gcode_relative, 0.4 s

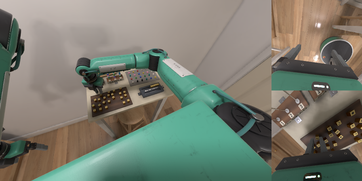R 554 48 63, 0 -1 -100, -48 -88 1, 20. L 344 421 32, 0 0 -100, 0 -100 0, 110. Base. Head -24 53. Camera 123 -29 561, 54 -25 -80, -41 -91 0

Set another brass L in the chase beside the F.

T1 G91 G1 X0.3 Y-0.2 Z-3.7
